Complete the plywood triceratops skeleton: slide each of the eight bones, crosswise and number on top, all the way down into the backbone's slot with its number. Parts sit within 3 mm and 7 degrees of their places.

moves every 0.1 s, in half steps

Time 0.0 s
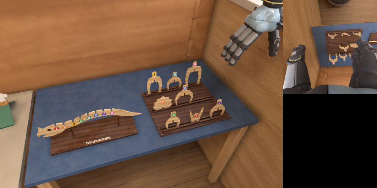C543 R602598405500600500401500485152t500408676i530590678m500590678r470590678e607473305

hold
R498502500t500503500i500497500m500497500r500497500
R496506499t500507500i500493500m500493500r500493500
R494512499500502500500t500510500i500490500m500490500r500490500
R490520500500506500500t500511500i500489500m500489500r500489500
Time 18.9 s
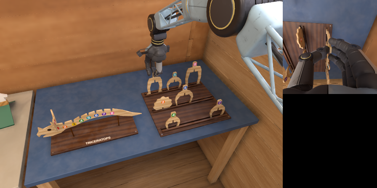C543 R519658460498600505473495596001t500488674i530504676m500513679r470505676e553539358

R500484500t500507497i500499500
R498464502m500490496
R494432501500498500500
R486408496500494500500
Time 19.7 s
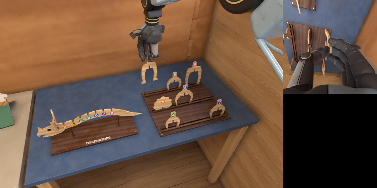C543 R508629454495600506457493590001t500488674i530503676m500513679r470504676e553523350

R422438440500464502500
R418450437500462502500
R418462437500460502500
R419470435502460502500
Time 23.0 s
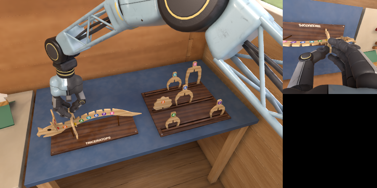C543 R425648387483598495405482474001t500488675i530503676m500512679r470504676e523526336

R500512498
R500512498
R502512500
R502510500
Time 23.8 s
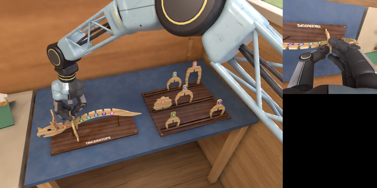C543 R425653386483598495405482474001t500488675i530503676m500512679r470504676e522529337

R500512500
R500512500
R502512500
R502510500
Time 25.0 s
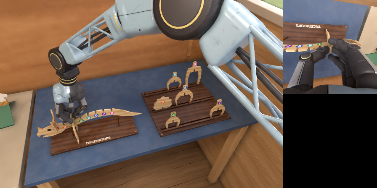C543 R425657386483598495405482474002t500487675i530503676m500513679r470504676e522531337

Ri500502500m500501500r500502500
R500498500t500498500m500501500
R500492500t500496500i500504500m500503500r500504500
R500476500t500491500i500511501m500507499r500510501
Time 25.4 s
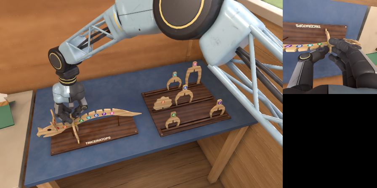C543 R425656386483598495405482474007t500485675i530506676m500516679r470507676e522531337

R504464501500502500500t500489500i500516502m500509499r500514502
R515456506498506500500i500515502r500514502
R532460515498512498500t500494501i500510502m500504500
R557472527499524496500i500505501r500505501
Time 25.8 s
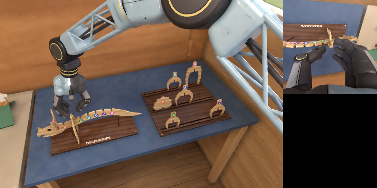C543 R429648388484599496404483480025t500475675i530522678m500523678r470522678e525525336

R578488534497534495500
R589498538497540495500
R593500542497540493500i500501500r500501500
R591500540497540493500
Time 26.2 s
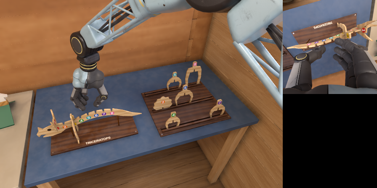C543 R447647396486599498401487507026t500474676i530523678m500523678r470523678e532518336

R589500540497540493500
R593502542497540493500
R591502540497540493500
R589500540497540493500
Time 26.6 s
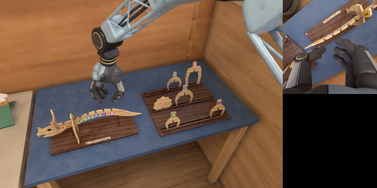C543 R463648404489599499406490532026t500474676i530523678m500523678r470523678e538514337

R591502540497540493500
R589502540497540493500
R591502542497540493500
R591500540497540493500
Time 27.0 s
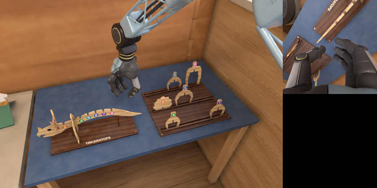C543 R482648412493600499419495558026t500474676i530523678m500523678r470523678e543511338

R591500540497538495500
R591502540497538495500
R591506540497540493500
R589510540497540493500
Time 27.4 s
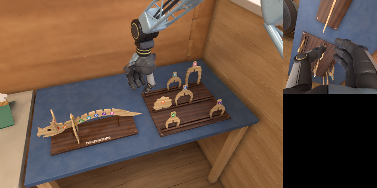C543 R503649421497600498441500581026t500474676i530523678m500523678r470523678e548511340

R589514538497540493500
R593524538497540493500e511518518
R588536534497538493500
R573554525497532495500
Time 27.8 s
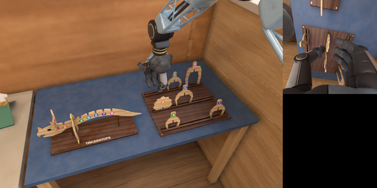C543 R521655428500600496466504594026t500474676i530523678m500523678r470523678e551514344

R554562514499522496500
R532552505500512498500
R512534500
R502516498
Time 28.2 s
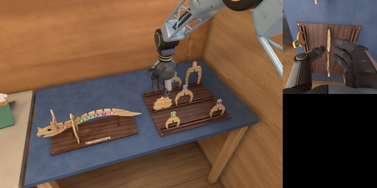C543 R527664429501600495473505596026t500474676i530523678m500523678r470523678e553520348

hold
hold
hold
R500512498502500500500t500503500i500498500m500498500r500498500
R503528496504500501500t500506500i500495500m500495500r500495500
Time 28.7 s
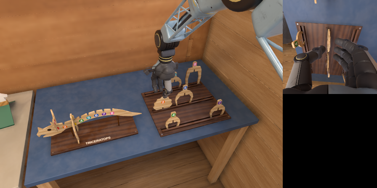C543 R527665429501600496473504596025t500475676i530523678m500523678r470523678e552521348

R503542492504500501500
R503546492504500503500t500506500i500495500m500495500r500495500
R501540492t500506500i500495500m500495500r500495500
R503528494t500505500i500495500m500495500r500495500
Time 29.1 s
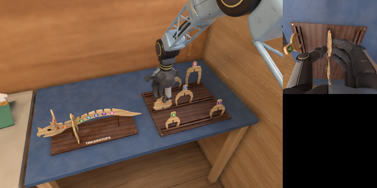C543 R527674428500600498473502596013t500481676i530517678m500518678r470518678e552524350

Rt500505500i500495500m500495500r500495500
R502502498t500505500i500495500m500495500r500495500
R500498498t500505500i500495500m500495500r500495500
Rt500501500i500495500m500495500r500495500
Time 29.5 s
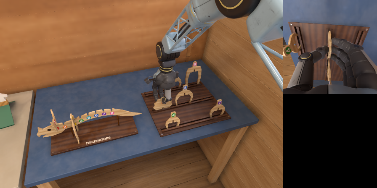C543 R527676427500600498473502596004t500485676i530513678m500513678r470513678e552525350

R500500498t500503498i500498499m500499499r500499499
Rt500508496i500497498m500498498r500498498
Rt500513495i500496498m500496498r500496498
Rt500513495i500495498m500495498r500495498
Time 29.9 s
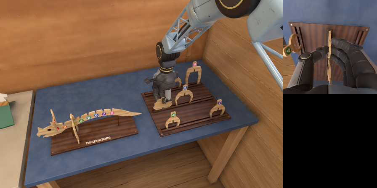C543 R527676427500600498473502596002t500487676i530512678m500512678r470512678e552525350

Rr500494498
Rt500511495i500494497m500494498
R500496500
R500484502
R498468502500502500500
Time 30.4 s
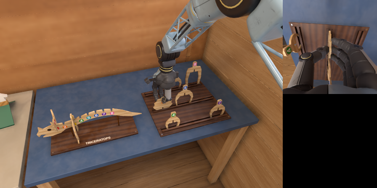C543 R527675427500600498473502596001t500487676i530512678m500512678r470512678e552524350

R488440498500506500500
R473420494500510498500
R446418484502520498500
R423434472502530498500
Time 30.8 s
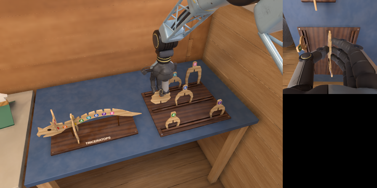C543 R522661426500600499481501598001t500487676i530512678m500512678r470512678e549516344

R410450464502534498500
R404458463502536498500
R403464461502538498500
R400466463503538496500
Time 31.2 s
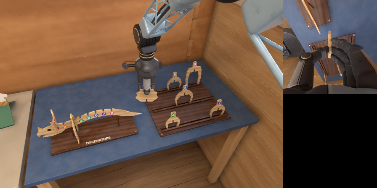C543 R503652419501600501507499600001t500487676i530512678m500512678r470512678e537511334

R403466461503538496500
R403466461502538498500
R405464461502538498500
R405464461502538498500
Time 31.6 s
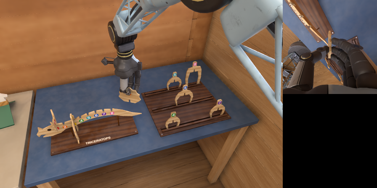C543 R483644411504600502533497594001t500487676i530512678m500512678r470512678e524511324

R403466461504538499500
R403466461504538499500
R403466461502538498500
R405468461502538498500
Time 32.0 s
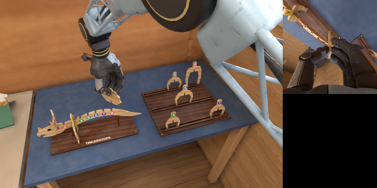C543 R463637403506600503558494582001t500487676i530512678m500512678r470512678e512513314

R405472461502538498500
R405474461502538498500
R404478463502538498500
R403484461502538498500
